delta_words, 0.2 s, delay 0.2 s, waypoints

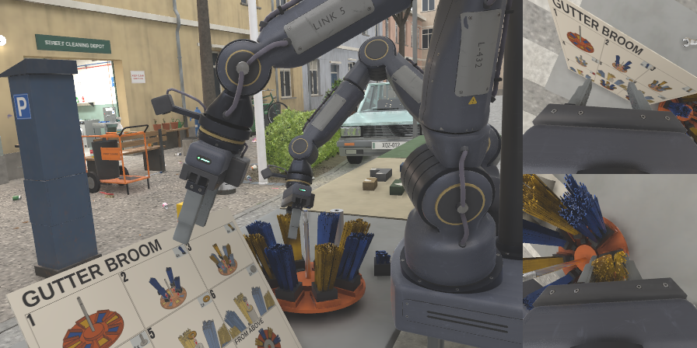R 49 350 1057, -23 89 -40, -21 35 91, 44. L -106 170 584, -39 92 6, 16 0 99, 66. Base. Camera 473, -1 18 98, 100 6 0

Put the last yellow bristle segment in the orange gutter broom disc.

R down 1 tipaway 1 open 22 L near 1 B500499500
